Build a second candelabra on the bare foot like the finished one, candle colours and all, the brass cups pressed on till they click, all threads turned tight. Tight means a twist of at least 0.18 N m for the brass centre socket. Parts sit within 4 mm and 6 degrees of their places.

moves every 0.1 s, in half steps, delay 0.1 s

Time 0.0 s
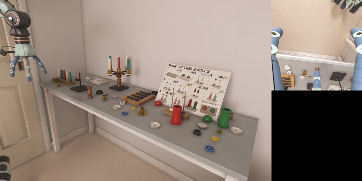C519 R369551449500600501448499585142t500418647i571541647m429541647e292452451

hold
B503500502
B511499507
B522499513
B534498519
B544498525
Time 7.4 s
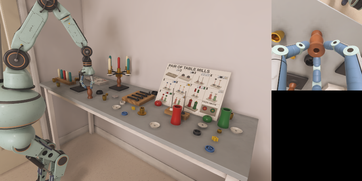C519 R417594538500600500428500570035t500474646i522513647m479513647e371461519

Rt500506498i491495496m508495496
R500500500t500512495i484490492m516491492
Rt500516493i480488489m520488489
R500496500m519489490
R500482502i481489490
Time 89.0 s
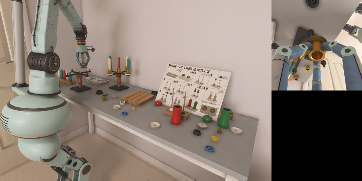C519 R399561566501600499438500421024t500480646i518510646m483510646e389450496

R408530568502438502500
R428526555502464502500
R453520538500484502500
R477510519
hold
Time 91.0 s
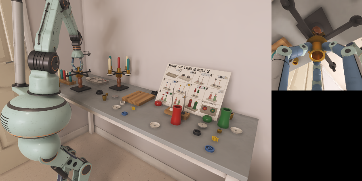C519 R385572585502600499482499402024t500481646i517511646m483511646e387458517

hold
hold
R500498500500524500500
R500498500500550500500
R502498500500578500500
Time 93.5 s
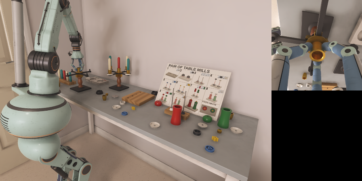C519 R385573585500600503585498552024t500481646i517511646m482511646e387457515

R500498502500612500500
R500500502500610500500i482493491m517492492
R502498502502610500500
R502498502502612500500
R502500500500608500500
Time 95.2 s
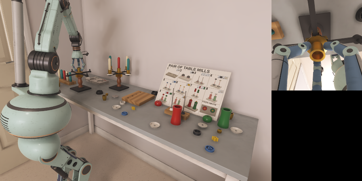C519 R385573585503600499526499403033t500477646i520514646m479513647e387458517

Rm498500500
R500500500500496500500
R500500500500478500500
R500500498500452500500
R500500498500422500500
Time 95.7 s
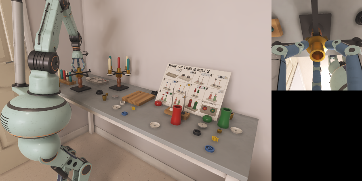C519 R385573585503600500537499407040t500472646i524514646m476514647e387458517

R500500500500402500500
R502500500500392500500
R502502500500388500500
R500502500498390500500
R500500500498388500500
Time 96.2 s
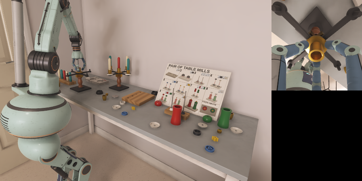C519 R385574585502600502597499476040t500472646i524514646m476514647e387457516

R500500500500388500500
R500500500500388500500
R500500500498390500500
R500500500498388500500
R500500500500386500500
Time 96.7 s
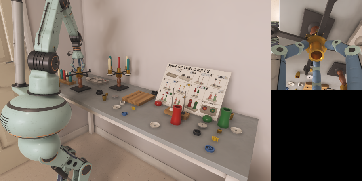C519 R385574585500600502570499571040t500472646i524514646m476514647e387457516

R500500500500388500500
R500500500498388498500
R500500500498388498500
R500500500500390498500
R502500500500388500500
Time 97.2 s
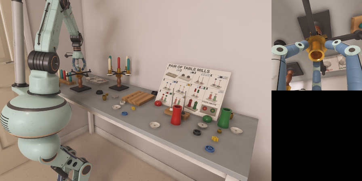C519 R385574585499600501474499596040t500472646i524514646m476514647e387458517

R500500500500388500500
R500502500500388498500
R500502500500386498500
R500500500500388498500
R500500500500390498500
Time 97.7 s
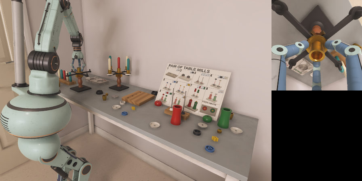C519 R385574585499600500403499525040t500472646i524514646m476514647e387458517

R500500498500388498500
R498500498500388500500
R498500500500388500500
R500500500500388498500
R500500500500392498500
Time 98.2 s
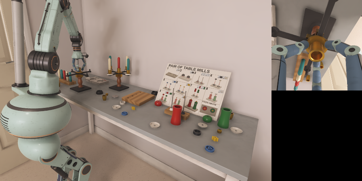C519 R385574585500600500430500429040t500472646i524514646m476514647e387458517

R500500500500412500500
R500500500500436500500
R500500500500466500500
hold
hold
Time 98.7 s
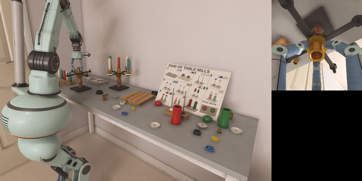C519 R385574585500600500482500402040t500472646i524514646m476514647e387458517

Rt500504500i496497500m505497499
hold
Rt500504500m505497500
Rt500504500i496498500m504498500
Rt500504500i496498500m504498500
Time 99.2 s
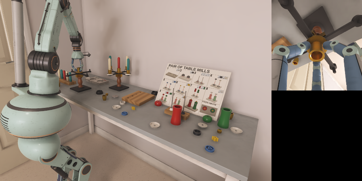C519 R385574585500600500482500402031t500476646i520512646m480511646e387458517

Rt500504500i496498500m505498500
Rt500501500i498498499m503499499
Rt500504498i494496497m507496497
Rt500508496i490494494m511494494
Ri489494494m511494494
R500500500500504500500
R500500500500522500500
R500500500500548500500
R500500500500578500500i490495496
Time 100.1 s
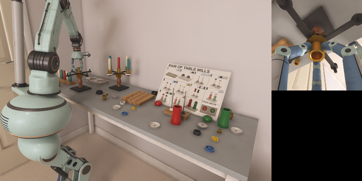C519 R385574585500600500475500403025t500479646i518510646m483510646e387458517

R502500500500598500500
R502500500502610500500
R500500500502612500500
R500498498500612502500
R500500500500612502500i489495495m509493495
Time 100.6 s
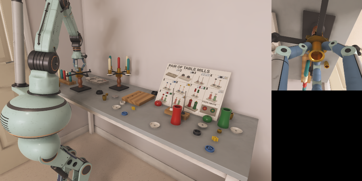C519 R385574585500600501409501458025t500479646i518510646m483510646e387458517

R500500500500612500500
R500500498500612500500
R500500498500612502500
R500500500500612502500
R500500500500612500500
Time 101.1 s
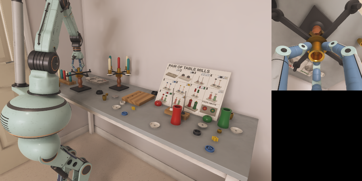C519 R385574585500600500412500548025t500479646i518510646m482510646e387458517

R500500500500612500500
R500500500502612500500
R500500500502614500500
R500498500500610502500
R500500500500612502500
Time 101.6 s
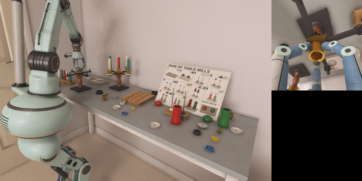C519 R385574585500600501508499600025t500479646i518510646m482510646e387458517

R500500500500612500500
R498498500500612500500
R498500500502612500500
R500500500502612500500
R500500500500612500500
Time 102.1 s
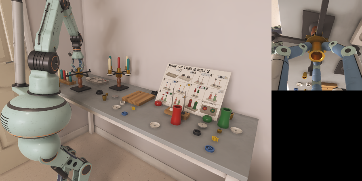C519 R385574585500600500590500544025t500479646i518510646m482510646e387458517

R500500500500614502500
R500500500502612502500
R500500500500612500500
R500500500500612500500
R500500500500608500500
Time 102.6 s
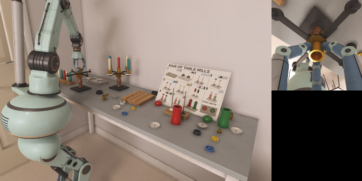C519 R385574585500600500583500444025t500479646i518510646m482510646e387458517

R500498500500590500500
R500500500500562500500
R500500500500534500500
R500498500500512500500
hold
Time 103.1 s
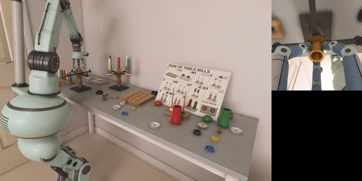C519 R385574585500600500527500404025t500479646i518510646m482510646e387458517

hold
R500500500t500504499i495498498m505497498
Rt500499500i499500500m501500500
Rt500498500i502501500m498501500
Rt500496500i503502500m496502500
Rt500496500i503502500
Ri503502500m497502500
Rt500498500m498502500
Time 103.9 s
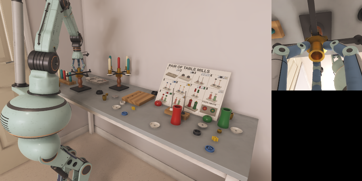C519 R385574585500600500526500404033t500475646i521512646m479512646e387458517

Ri502501500m498501500
R500500500500488500500t500499500m499501500
R500500500500466500500
R500500500500438500500
R500500500500412500500
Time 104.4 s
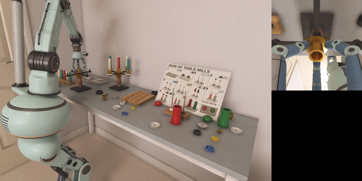C519 R385574585500600500538500407038t500473646i523514646m477513646e387458517

R500500500500394500500
R500500500500388500500
R500500500500388498500
R500498500500388498500
R500498500500388500500
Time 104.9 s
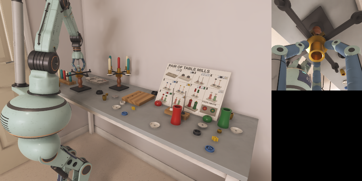C519 R385574585500600500599500486038t500473646i523514646m477514646e387458517

R500500500500388500500
R500500500500390500500
R500500500498388500500
R500500500498386498500
R500500500500386498500
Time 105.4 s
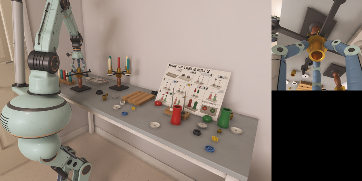C519 R385574585500600500562500578038t500473646i523514646m477514646e387458517

R500500500500388500500
R500500500500388500500
R500500500500388500500
R500500500498390500500
R500500500498390498500
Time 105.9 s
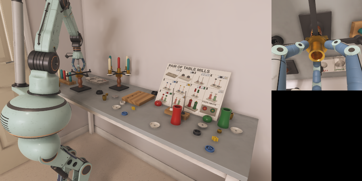C519 R385574585500600501463499593038t500473646i523514646m477514646e387458517

R500500500500388498500
R500500500500386500500
R500500500500388500500
R500500500500388500500
R500500500500388498500
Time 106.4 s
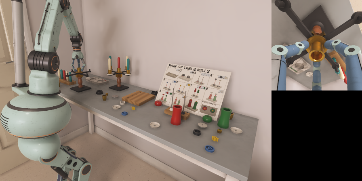C519 R385574585500600500401500515038t500473646i523514646m477514646e387458517

R500500500500388498500
R500498500500388500500
R500498500500388500500
R500500500500390498500
R500500500500402498500
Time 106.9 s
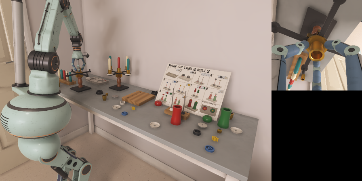C519 R385574585500600501430500429038t500473646i523514646m477514646e387458517

R500500500500422500500
R500500500500450500500
R500500500500478500500
hold
hold
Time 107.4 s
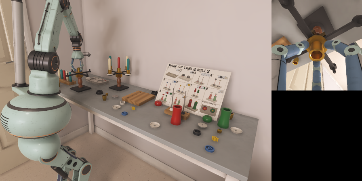C519 R385574585500600501483501402038t500473646i523514646m477514646e387458517

Rt500504500i496498500m504498500
hold
Rt500504500i496498500m504498500
Rt500504500i496497500m504497500
Rt500504500i496497500m504497500
Rt500504500i499499500m504497500
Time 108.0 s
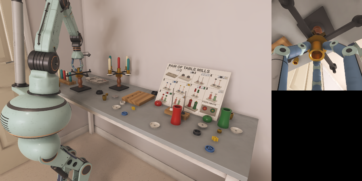C519 R385574585500600501482501402029t500478646i519511647m481511647e387458517

Rt500502499i497498498m503498498
Rt500505497i492496496m507496496
Rt500507497i490494495m509495495
Rt500505498i493495497m507496497
R500500500500504500500
R500500500500524500500
R500500500500548500500
R500500500500576500500
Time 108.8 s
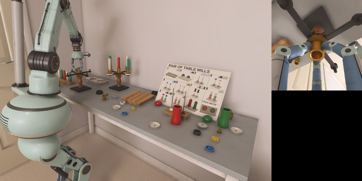C519 R385574585500600501475501403026t500479646i518510646m483510646e387458517

R500500500500600500500
R502500500500610500500t500506497i491496496m507495496
R502500500500612502500t500507497i490496496m508494496
R500500500500612502500t500508497i489495495m509493495
R500500500500612500500
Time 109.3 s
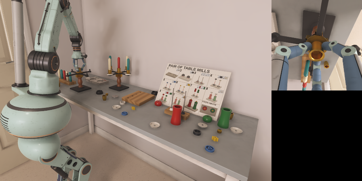C519 R385574585500600500414500448025t500479646i518510646m483511646e387458517

R500500500500612500500i490494495
R500500500500612500500t500507497
R500500500500612500500
R500500500500612500500
R500500498502612502500
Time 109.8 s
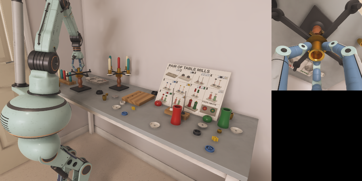C519 R385574585500600500418500557025t500479646i518510646m483510646e387458517

R500500498502612502500
R500500500500612500500
R500500500500614500500
R500500500500612500500
R500500500500610502500
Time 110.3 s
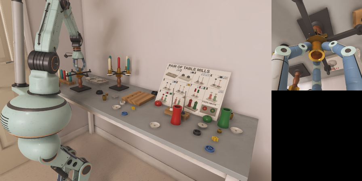C519 R385574585500600500508500600025t500479646i518510646m483510646e387458517

R500500500500612502500
R500500500502612500500
R500500500502612500500
R498500500500612500500
R500500500500612500500
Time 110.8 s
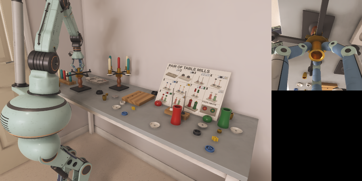C519 R385574585500600500590500543025t500479646i518510646m483510646e387458517

R500500500500612500500
R500500500500612500500
R500500500500612500500
R500500500502612500500
R500500500502608500500
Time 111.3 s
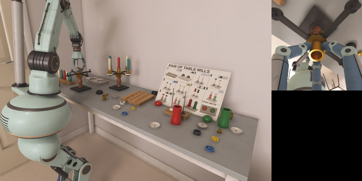C519 R385574585500600500583500444025t500479646i518510646m483510646e387458517

R500500500500588500500
R500500502500564500500
R500500500500534500500
hold
hold
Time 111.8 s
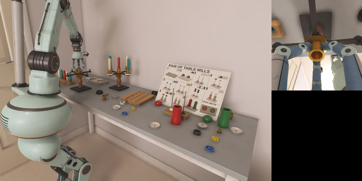C519 R385574585500600500527500404025t500479646i518510646m483510646e387458517

Rt500506498i493496497m507496497
Rt500502499i498498499m502499499
Rt500499500i501501500m499500500
Rt500497500i503502500m497501500
Rt500496500i504502500m496502500
hold
Ri502501500m497502500
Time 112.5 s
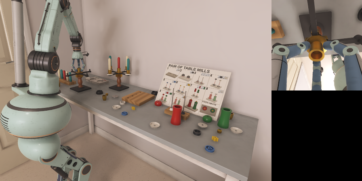C519 R385574585500600500526500404033t500475646i521512646m479512646e387458517

Rt500498500i502501500
R500500500500496500500
R500500500500478500500m499501500
R500500500500454500500
R500500500500424500500
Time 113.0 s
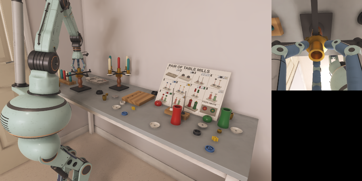C519 R385574585500600500537500407038t500473646i523513646m477513646e387458517

R500500500500400500500
R500500500500390500500
R500500500500388500500
R500500500500388498500
R500500500500388498500
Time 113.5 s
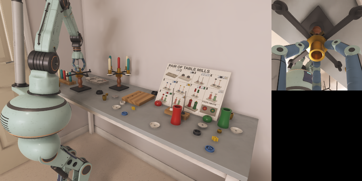C519 R385574585500600500597500476038t500473646i524513646m477514646e387458517

R500500500498388500500
R500500500498390500500
R500500502500390500500
R500500500500388500500
R500500500500388500500
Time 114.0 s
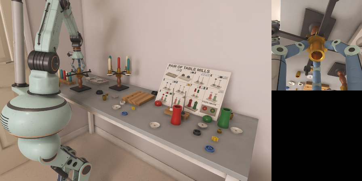C519 R385574585500600500570500571038t500473646i524513646m477514646e387458517

R500500500500388500500
R500500500500388500500
R500500500500388498500
R500500500500388498500
R500500500498388500500
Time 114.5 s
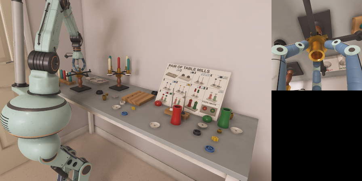C519 R385574585500600501473499596038t500473646i524513646m477514646e387458517

R500500500498390500500
R500500500500390500500
R500500500500388500500
R500500500500386498500
R500500500500388498500
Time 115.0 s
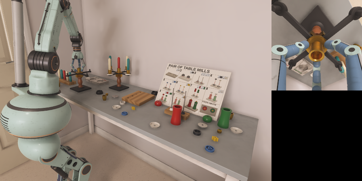C519 R385574585500600500403500525038t500473646i524513646m477514646e387458517

R500500500500388500500
R500500500500390500500
R500500500500390500500
R500500500500388500500
R500500500500392498500
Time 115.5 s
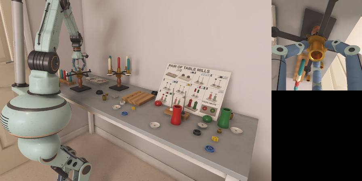C519 R385574585500600500429500429038t500473646i524513646m477514646e387458517

R500500500500412498500
R500500500500436500500
R500500500500466500500
R500500500500488500500
hold
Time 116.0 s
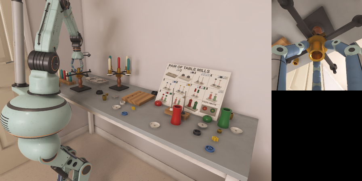C519 R385574585500600500482500402038t500473646i524513646m477514646e387458517

hold
Rt500504500i496498500m503498500
hold
Rt500504500m503498500
Rt500504500i496498500m503498500
Rt500504500m503498500
